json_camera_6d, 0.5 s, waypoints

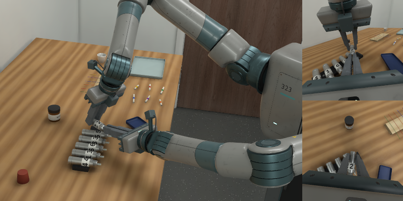R -197 63 1523, -37 63 68, 68 -31 66, 24. L -140 96 1479, -72 -14 68, 69 -31 66, 5. Camera 876, 8 -87 -48
{"right": {"position": [-0.197, 0.063, 1.523], "rotation": [-0.625, -0.714, 0.314, 0.685, -0.309, 0.660], "gripper": 0.024}, "left": {"position": [-0.140, 0.096, 1.479], "rotation": [-0.116, -0.941, -0.316, 0.687, -0.306, 0.659], "gripper": 0.005}}

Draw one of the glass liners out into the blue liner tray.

{"right": {"position": [-0.197, 0.062, 1.523], "rotation": [-0.626, -0.714, 0.314, 0.684, -0.309, 0.660], "gripper": 0.000}, "left": {"position": [-0.116, 0.109, 1.460], "rotation": [-0.115, -0.942, -0.316, 0.687, -0.305, 0.660], "gripper": 0.000}}
